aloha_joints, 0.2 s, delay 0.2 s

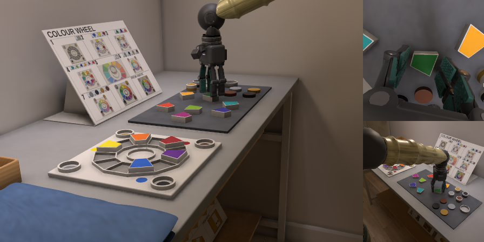R joints 127 56 33 94 -70 -66 -36, 754 -502 46, 0 0 -100, 85 -52 0, 58. Torso joints 553. Camera 143 639 343, 52 -80 -30, -85 -53 -3
[2.221, 0.983, 0.584, 1.633, -1.222, -1.150, -0.621, 0.52, 0.553]

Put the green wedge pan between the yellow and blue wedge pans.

[2.213, 0.983, 0.579, 1.635, -1.225, -1.137, -0.620, 0.52, 0.553]
